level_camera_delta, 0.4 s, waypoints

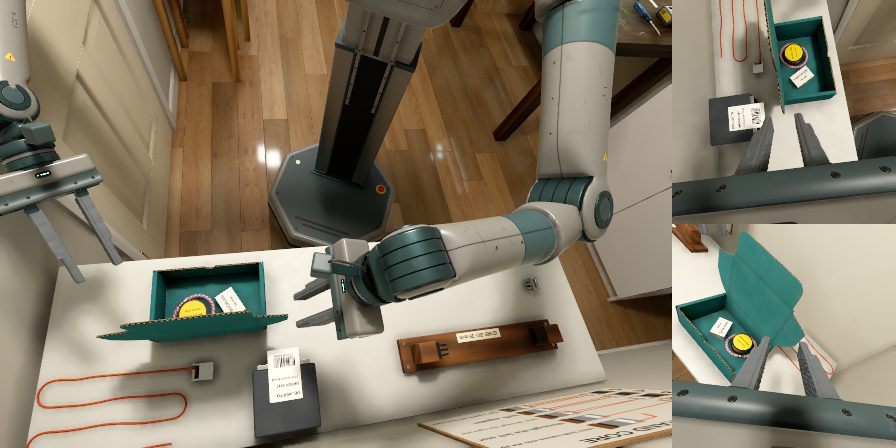R -299 572 156, 43 54 -72, -69 -31 -65, 43. L 34 582 99, -42 91 -6, -14 0 99, 34. Base. Camera 782, 14 90 40, 99 -15 0

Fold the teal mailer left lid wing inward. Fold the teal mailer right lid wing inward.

R504489461526463536501 L500500500 B500500500
